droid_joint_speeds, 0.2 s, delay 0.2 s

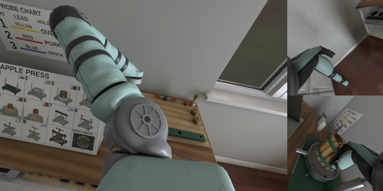R joints 118 61 127 119 -21 -98 -107, 255 -632 923, 24 -14 -96, 82 -50 28, 6, tips 13 27 104, 17 46 105, 3 46 105. L joints -15 92 49 125 115 -93 62, 396 396 1073, 0 0 -100, -100 0 0, 81, tips 13 10 103, 18 -89 104, 3 -89 105. Torso joints 210. Base. Head -85 38. Camera 87 -86 1344, -3 -79 -62, -98 -9 17

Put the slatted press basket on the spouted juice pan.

[-0.13, 0.11, 0.21, -0.07, 0.09, -0.01, -0.12, 1.00, 0.000, 0.000, 0.000, 0.000, 0.000, 0.000, 0.000, 0.000, 0.000, 0.00, 0.00, 0.00, 0.00, 0.00, 0.00, -0.01, 0.00, 0.000, 0.000, 0.000, 0.000, 0.000, 0.000, 0.000, 0.000, 0.000, 0.000, 0.000, 0.000, 0.00, 0.00, 0.00]
